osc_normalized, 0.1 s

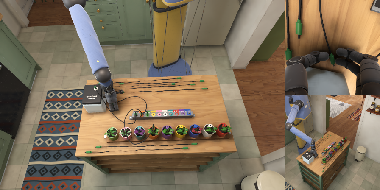R 573 -777 885, 0 0 -100, 98 -18 0, 18, tips 0 -21 158, 15 19 160, -15 20 160. Base. Camera 1235 -768 2071, -48 15 -87, 37 93 -4

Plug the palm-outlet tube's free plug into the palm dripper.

[0.000, 0.000, 0.000, 0.000, 0.000, 0.000, 0.77, 0.000, 0.000, 0.000, 0.000, 0.000, 0.000, 0.000, 0.000, 0.000, 0.000, 0.000, 0.000]
